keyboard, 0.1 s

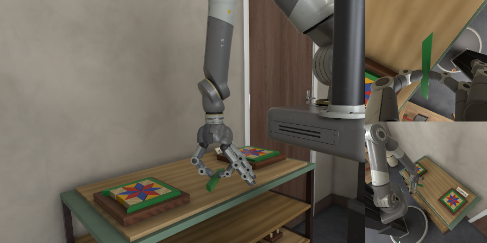R 93 302 833, -1 100 0, 93 0 -36, 12, tips 0 -20 158, 30 111 168, 0 15 160, -30 115 165. Base. Camera 1182, -1 14 99, 100 5 0

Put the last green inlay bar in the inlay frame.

> a11 r2 s3 q8 x12
